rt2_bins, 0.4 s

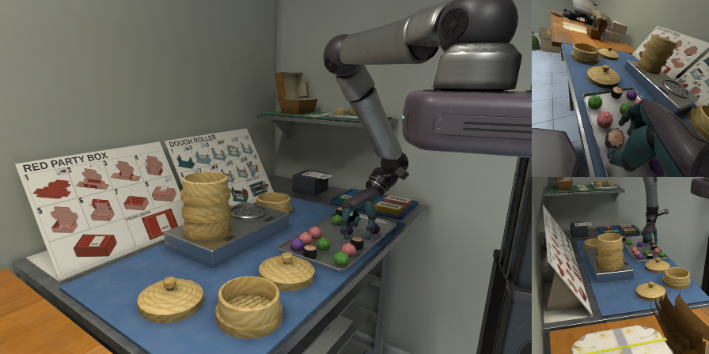R 253 -241 52, -9 31 -95, 89 46 6, 28, tips 15 17 124, 15 77 125, 6 43 74, -10 40 66, -22 39 60. Base. Camera 145 738 471, 35 -90 -26, -93 -36 1

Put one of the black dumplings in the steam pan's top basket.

0 128 128 123 128 128 128 181 128 128 128 128 128 128 128 128 128 128 128 128 128 128 128 128 128 128
